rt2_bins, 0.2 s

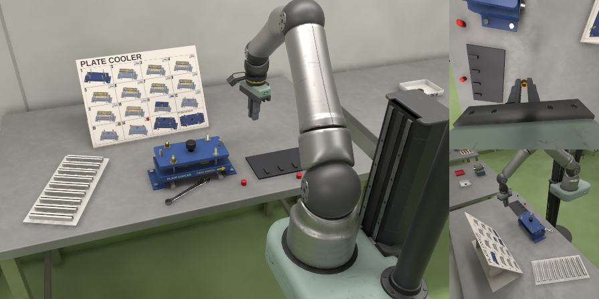R -44 -598 124, 0 0 -100, 24 -97 0, 12. Camera 461 558 856, -27 -77 -57, -95 32 2

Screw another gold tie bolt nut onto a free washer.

0 161 137 137 129 129 209 254
